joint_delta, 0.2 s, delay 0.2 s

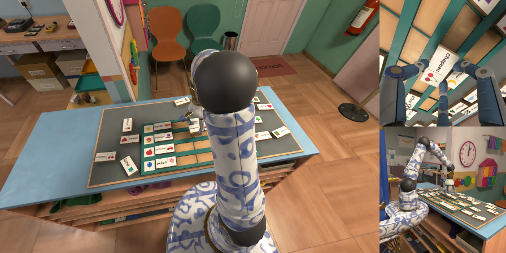R joints -24 22 -26 112 12 49 -12, 474 16 71, 0 0 -100, 100 6 0, 47, tips 0 -37 147, 24 15 145, -23 15 145. Torso joints 495. Base. Camera 14 138 663, 61 -11 -79, -18 -98 0

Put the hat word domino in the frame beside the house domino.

R427521523490511485625485t500515496i500490498m500490498 B500500500
